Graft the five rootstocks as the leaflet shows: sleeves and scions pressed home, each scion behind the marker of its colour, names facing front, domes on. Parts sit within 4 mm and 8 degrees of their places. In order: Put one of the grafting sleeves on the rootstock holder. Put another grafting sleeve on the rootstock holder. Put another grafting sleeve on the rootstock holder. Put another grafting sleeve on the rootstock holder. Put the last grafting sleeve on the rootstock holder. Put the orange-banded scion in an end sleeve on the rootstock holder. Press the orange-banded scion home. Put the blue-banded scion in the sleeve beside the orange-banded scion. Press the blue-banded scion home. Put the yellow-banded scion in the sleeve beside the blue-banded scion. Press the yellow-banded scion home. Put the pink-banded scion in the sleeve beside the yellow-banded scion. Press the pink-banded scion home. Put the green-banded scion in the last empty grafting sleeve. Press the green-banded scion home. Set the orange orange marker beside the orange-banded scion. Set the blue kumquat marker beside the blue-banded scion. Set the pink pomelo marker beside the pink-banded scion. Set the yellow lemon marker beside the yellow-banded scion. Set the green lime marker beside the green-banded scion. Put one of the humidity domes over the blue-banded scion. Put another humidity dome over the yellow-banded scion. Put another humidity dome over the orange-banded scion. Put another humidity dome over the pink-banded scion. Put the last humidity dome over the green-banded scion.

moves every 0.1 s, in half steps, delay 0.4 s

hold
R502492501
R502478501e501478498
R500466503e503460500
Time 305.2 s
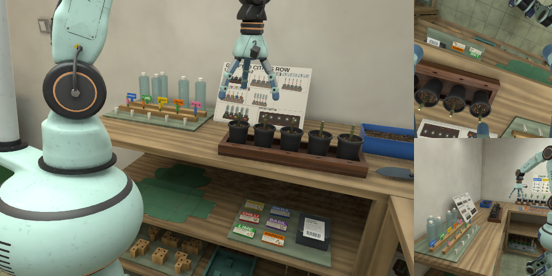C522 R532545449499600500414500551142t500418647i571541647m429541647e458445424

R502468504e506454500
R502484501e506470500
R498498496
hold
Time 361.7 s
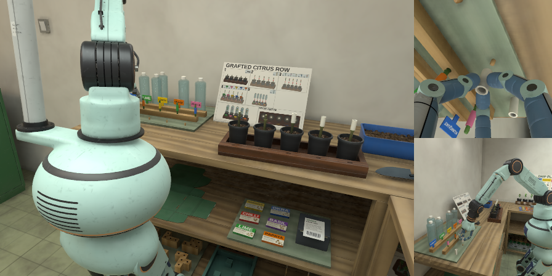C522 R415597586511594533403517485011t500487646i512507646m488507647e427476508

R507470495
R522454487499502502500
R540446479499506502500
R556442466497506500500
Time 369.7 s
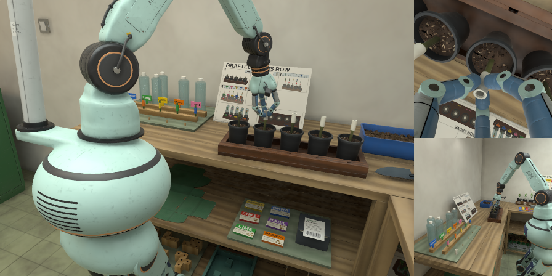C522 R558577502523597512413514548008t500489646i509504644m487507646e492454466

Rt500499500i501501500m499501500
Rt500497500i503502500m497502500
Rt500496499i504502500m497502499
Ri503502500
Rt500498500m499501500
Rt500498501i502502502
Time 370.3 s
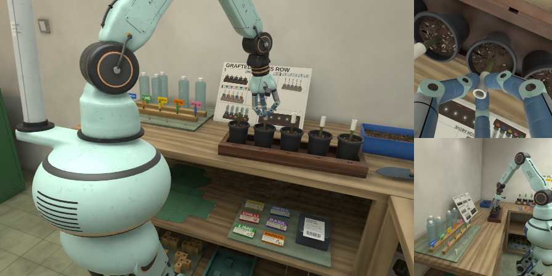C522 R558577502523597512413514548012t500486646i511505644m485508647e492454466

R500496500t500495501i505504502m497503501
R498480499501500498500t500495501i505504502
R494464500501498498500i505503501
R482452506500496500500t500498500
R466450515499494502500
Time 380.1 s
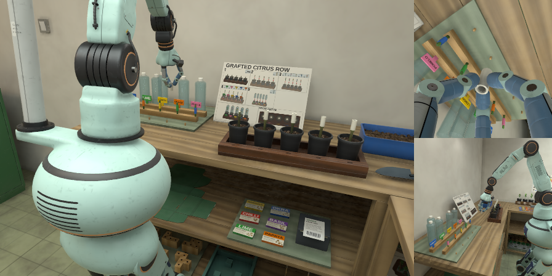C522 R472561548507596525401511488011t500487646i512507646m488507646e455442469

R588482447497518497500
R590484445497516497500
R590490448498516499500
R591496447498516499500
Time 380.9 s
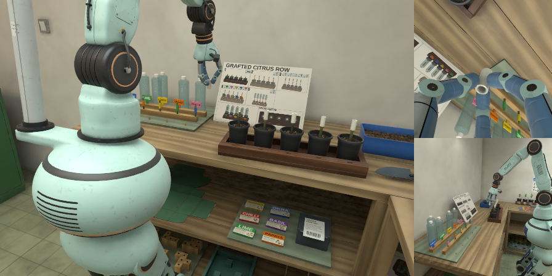C522 R511554524513597521402510514011t500487646i512507646m488507646e462439458

R557542467500508497500
R539544476500506497500
R523538486498504499500
R510528495498504499500
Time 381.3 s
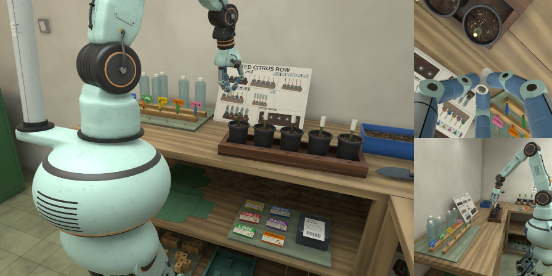C522 R530560514515597519403511522011t500487646i512507646m488507646e471442460

R501516498
R498506499
hold
hold
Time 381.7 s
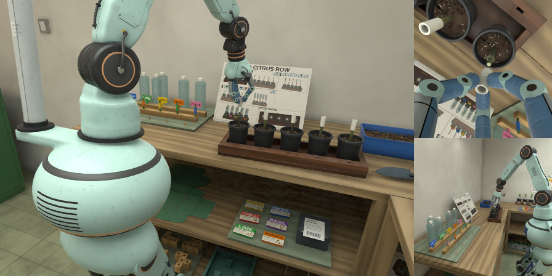C522 R536568510516597518404511526011t500487646i512507646m488507646e477445463

R500502500
R500506500
R500510500
R499512502
R499512502
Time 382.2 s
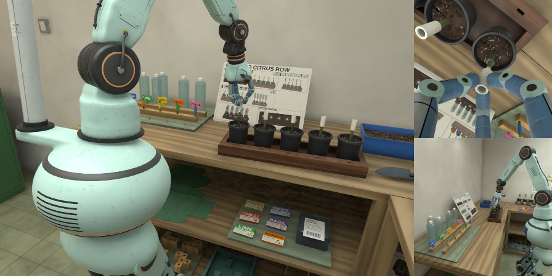C522 R535569510517597517404512526011t500487646i512507646m488507646e477445463

R500512500
R500512500
R500512500
R500510500
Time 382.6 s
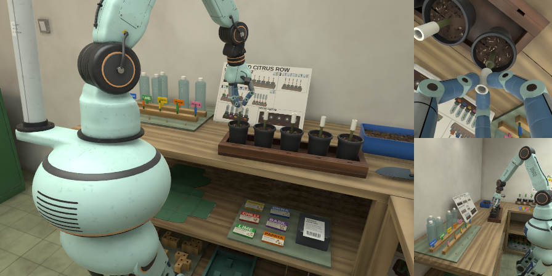C522 R535571510517597517404512526011t500487646i512507646m488507646e478446464

R500510500
R500512500
hold
hold
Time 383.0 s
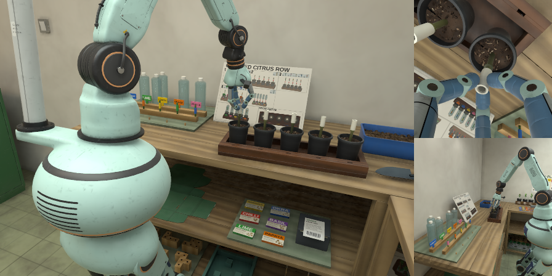C522 R535573510517597517404512526011t500487646i512507646m488507646e480447465

hold
R502506501t500508496i491493494m509494495
R503512503t500514492i482488488m517490489
R502516501t500520488i475485481m525485482
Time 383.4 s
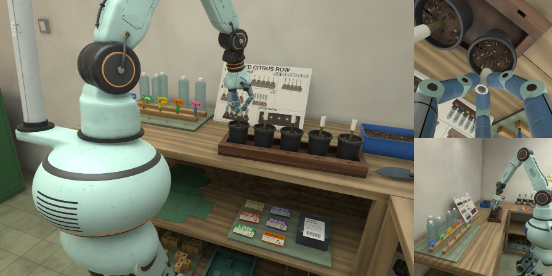C522 R535575510517597517404512526011t500487646i512507646m488507646e480448466

R500522500t500520488
R502524501m524487483
R503526503m525488483
R503522503
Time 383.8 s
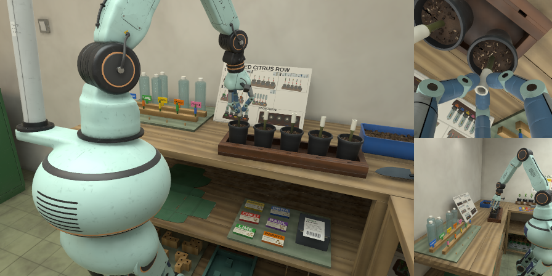C522 R535576510517597518404512526009t500488645i511506645m489506645e481448467

hold
R503512503
R503504503
R502498501
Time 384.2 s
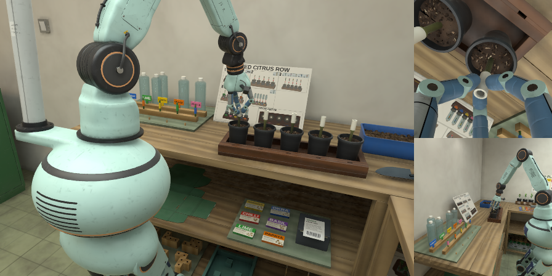C522 R535578510517597517404512526008t500488645i509506643m487502645e482449467

R500494500
hold
R500496500
hold
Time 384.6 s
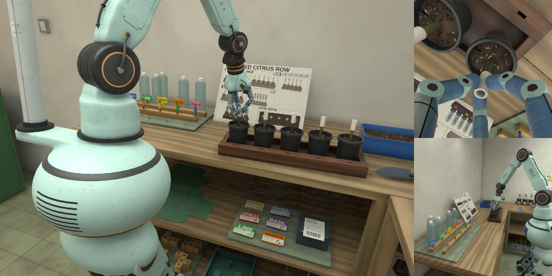C522 R535577510517597517404512526008t500488645i510507644m488502645e482449467

hold
R500500500500500500500
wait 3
Rt500512494i485491491m516493490
Rt500502499i497498499m503499499
Rt500498500i501501500m499501500
Rt500496500i503502500m497502500
Ri503502500m497502499
hold
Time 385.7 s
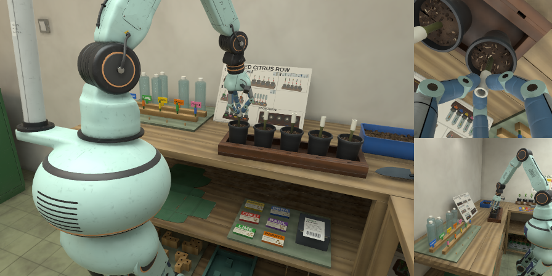C522 R535577510516597517404512526009t500487646i510507644m487503645e482448467

Rm499501500
Rt500498500i502501501m499503501
R498494499t500495500i505502501m497505501
R498478499t500495501i505502502m497505501
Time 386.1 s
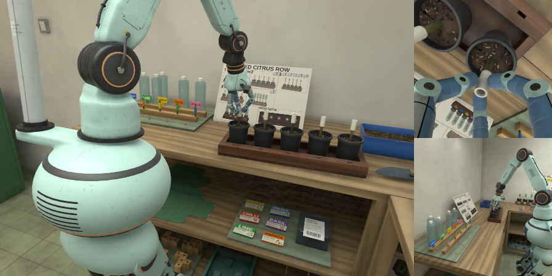C522 R535577510517597517404512526017t500483646i513509644m484505645e482448467

R494462500501498498500t500496501
R485452508501496498500i503501501
R467448519502494501500i501500500m500501500
R449448535500490503500i501500500
R435454547499488502500
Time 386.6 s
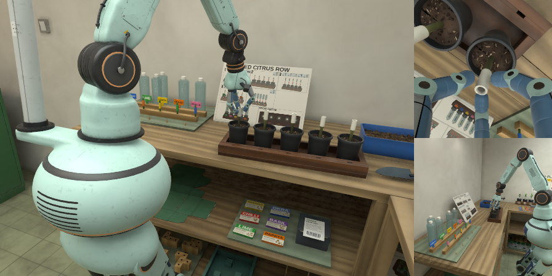C522 R535574510517597517404512526026t500479646i518510646m481509646e479446464

R428466556500486500500
R420476563502484501500
R418488564502482501500
R420498565500482503500
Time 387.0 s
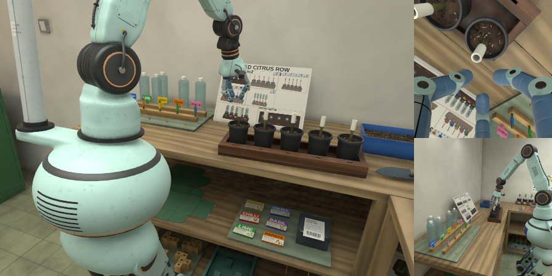C522 R527563515515597519403512520028t500478647i519511646m481511646e469442461

R418504567500480503500
R420508565502480501500
R420512565504480501500
R420516565504478501500
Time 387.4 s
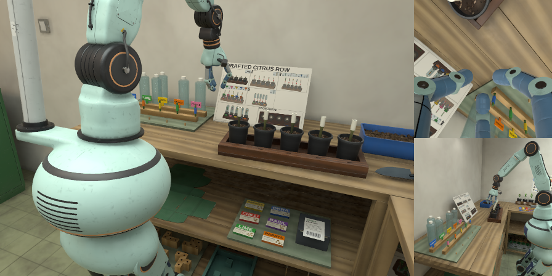C522 R509558529513597521401512508028t500478647i519511646m481511646e463441463

R418516567502478501500
R420516565502478501500
R420516565504478501500
R420516565504478501500
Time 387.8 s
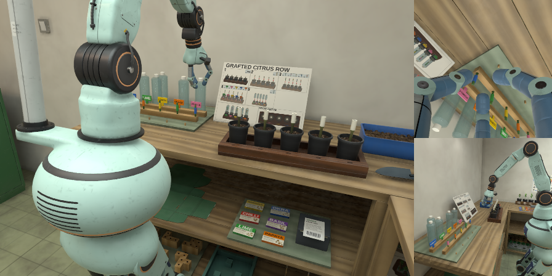C522 R491560543510597523401512493028t500478647i519511646m481511646e460443469

R418514564504478501500
R417516566504478501500
R420518565503480500500
R422520562504480498500
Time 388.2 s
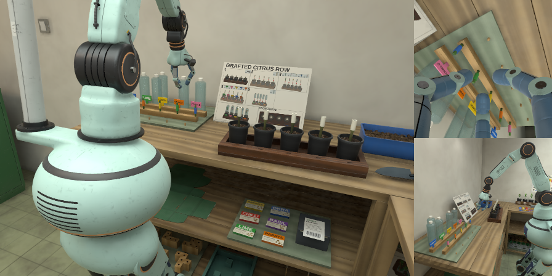C522 R474564557506596526403512478028t500478647i519511646m481511646e456447478

R421522564506480500500
R423526565504482501500
R425532565504484501500
R429538561504484498500
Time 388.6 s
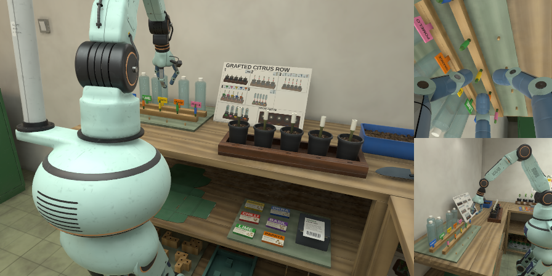C522 R456567571502596528408513463028t500478647i519511646m481511646e450453488

R435544557504486498500
R446548551503488500500
R462546541503492500500
R475542532504494501500
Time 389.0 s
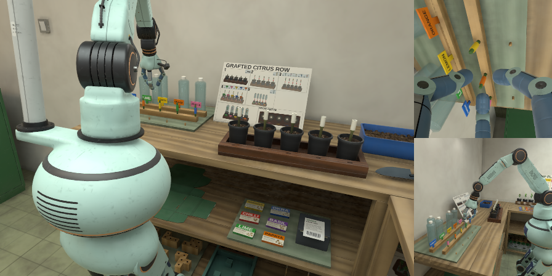C522 R439573585499595530414515451028t500478647i519511646m481511646e444462499

R487534521
R496524510502498501500
hold
hold
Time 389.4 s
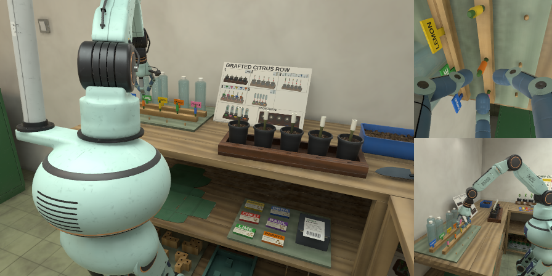C522 R428583595497595532418516445028t500478647i519511646m481511646e439472507

hold
R500500500
R499504502t500502500i499500500m501500500
R498512509t500505498i495497498m505497498
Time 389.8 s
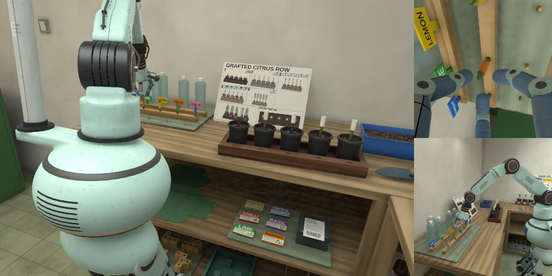C522 R427587597496595532419516444028t500478647i519511646m481511646e439475509

R497520513t500501500i499500500m501500500
R497530513t500504498i496498498m505497498
R497534513t500499501i501501501m499501501
R498532509t500503499i497498499m504498499
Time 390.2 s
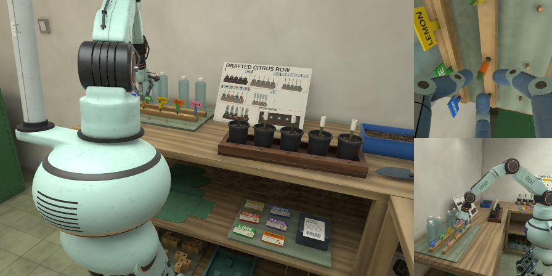C522 R427588598496594533419516444026t500479646i518510646m482510646e439476510

R499526504t500505498i493496497m506496497
R499520502t500500501i501500500m499500500
R500512503t500497501i503502502m496502502
R500506500t500496502m495503503
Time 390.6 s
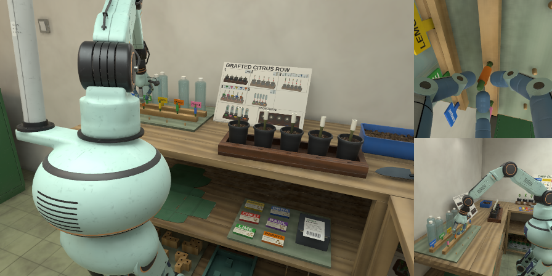C522 R426595601496595532419516444021t500481646i516510645m484509645e438482513

hold
hold
Rt500505500i496498500m504498500
hold
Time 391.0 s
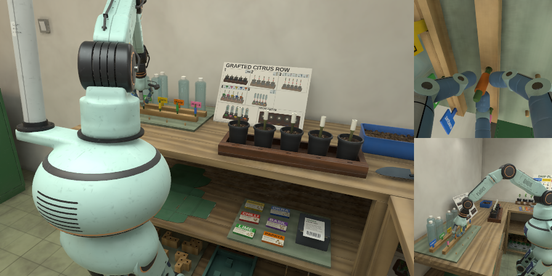C522 R426598601496595532419516444022t500481646i516510646m484509646e438484514

Rt500505500m504498500
Rt500505500i496497500m504498500
Rt500505500i496497500m504498500
Rt500505500m504497500
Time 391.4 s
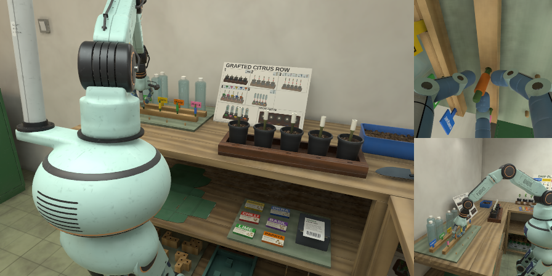C522 R426598601496595532419516444018t500484647i515509647m485508647e438484514

Rt500501499i499499499m502499499
Rt500504497i495497496m506497496
Rt500507496i490494494m510494494
Rt500509496i489494494m511494494
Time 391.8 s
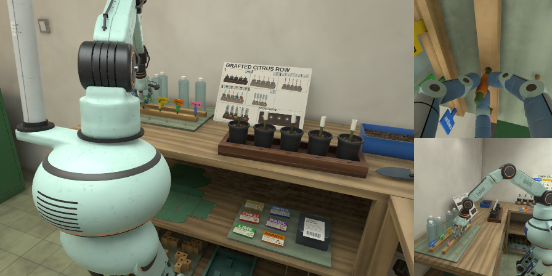C522 R426598601496594532419516444010t500488647i512507647m488507647e438484514

R500498500
R500494500t500508496
R500488500m510494494
R500482500
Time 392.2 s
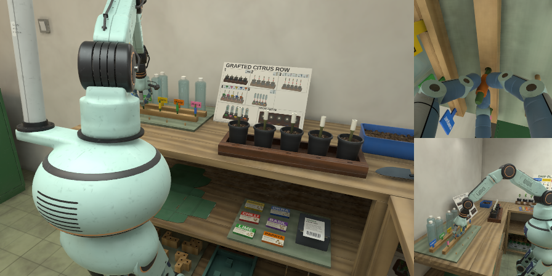C522 R426598601496595532419516444008t500489646i511506646m489506646e438484514

R500476500
R500470500
R500470500
R500474500
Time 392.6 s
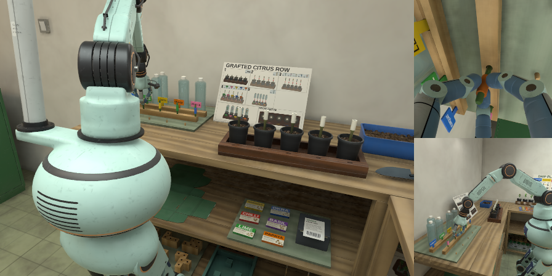C522 R426596601496595532419516444008t500489646i511506646m490506646e438482513

R500482503
R500492500t500505498i493496497m506495497
hold
R500500500
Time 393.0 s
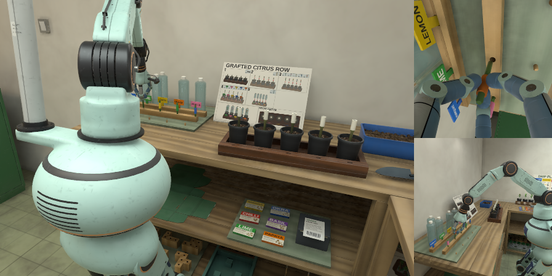C522 R426590601496594533419516444008t500489646i511506646m490506646e438479511

hold
R501494498
R505480497
R515464492500504500500
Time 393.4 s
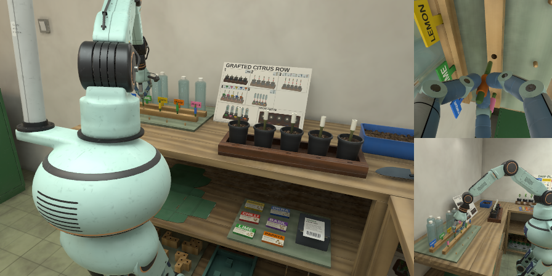C522 R426589601496594533419516444008t500489647i511506646m489506646e438478511

R530450484497506500500
R548440472497508500500
R564438460497510500500
R576440455497512500500
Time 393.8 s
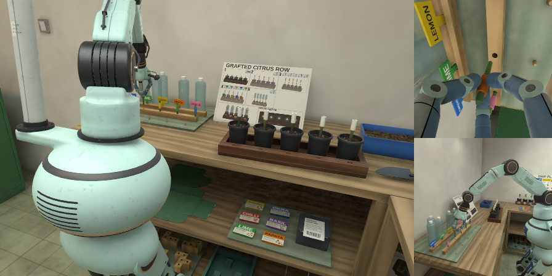C522 R427585600497595533418516445008t500489647i511506646m489506646e439475509

R582446451496514502500t500507496i491495495m509495495
R584454448496514502500t500508496
R588458447496516502500t500507496
R591464447496516502500t500507496i490494494
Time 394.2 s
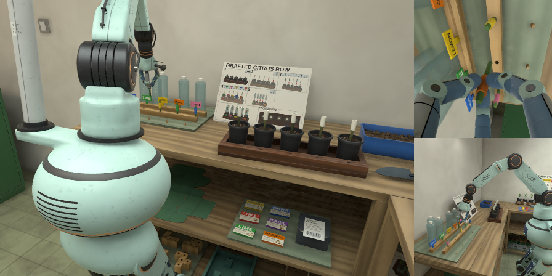C522 R441571592499595531414515451008t500489647i511506646m489506646e446464500

R592468445496518502500m510494494
R590474445496518502500
R592480445496518499500
R592484445496520499500t500508496
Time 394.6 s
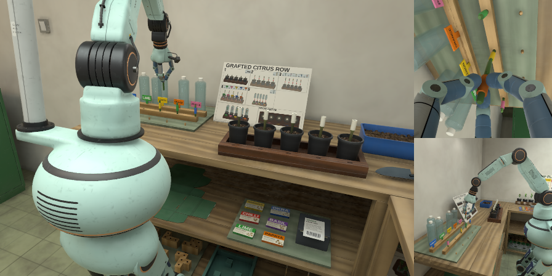C522 R460562581500596529409512461008t500489646i511506646m489506646e453455490

R592486445496520502500
R592488445496520502500
R594490443496520499500
R594490443496522499500
